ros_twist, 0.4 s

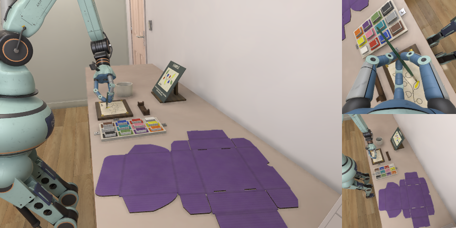R 300 -16 83, 0 -63 -78, -48 68 -55, 10, tips 0 -13 146, 10 6 145, -11 7 146. Base. Camera 237 -1127 418, 28 89 -35, 96 -30 0

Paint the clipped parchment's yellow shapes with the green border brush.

twist: {linear: {x: 0.026, y: 0.013, z: 0.000}, angular: {x: 0.00, y: 0.00, z: 0.00}}
gripper: {position: 0.000}
thumb: {thumb_x: 0.000, thumb_y: 0.000, thumb_z: 0.000}
index: {index_x: 0.000, index_y: 0.000, index_z: 0.000}
middle: {middle_x: 0.000, middle_y: 0.000, middle_z: 0.000}
cmd_vel: {linear: {x: 0.000, y: 0.000}, angular: {z: 0.000}}
